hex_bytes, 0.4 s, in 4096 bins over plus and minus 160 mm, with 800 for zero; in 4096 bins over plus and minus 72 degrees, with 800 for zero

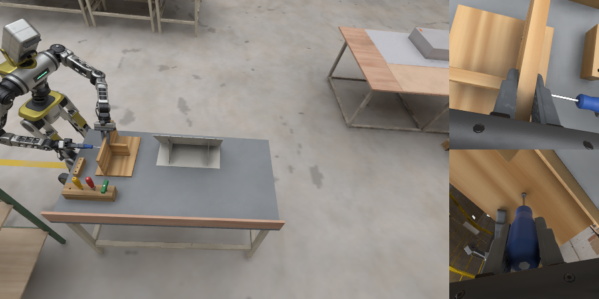R -765 1350 984, 100 -1 1, 0 86 51, 27. L -608 1285 981, 1 80 -60, -100 0 -1, 16. Base. Camera 1437, 8 79 60, 100 -10 0

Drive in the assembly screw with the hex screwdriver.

7FC7FF80581D7FAD83FFF800800800800800800FFF800800800
